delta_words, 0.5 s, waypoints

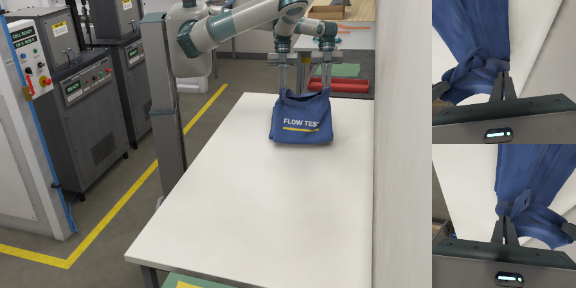R 241 647 1585, -7 89 -45, 99 0 -15, 6. L 424 647 1563, -7 89 -45, 99 0 -15, 4. Base. Camera 1687, -4 49 87, 100 7 0

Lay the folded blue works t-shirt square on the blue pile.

R right 4 down 2 away 29 tipnear 5 tipleft 1 close 1 L right 3 down 2 away 28 tipnear 5 tipleft 1 close 4 B500500500
